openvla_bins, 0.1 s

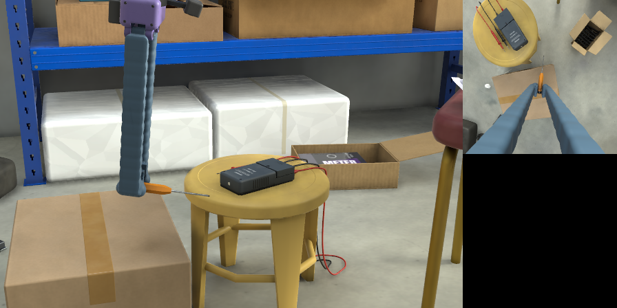R -166 39 1036, -12 91 40, -6 40 -91, 14. Camera 700, 0 -95 -32

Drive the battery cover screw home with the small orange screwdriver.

130 119 129 133 130 135 16
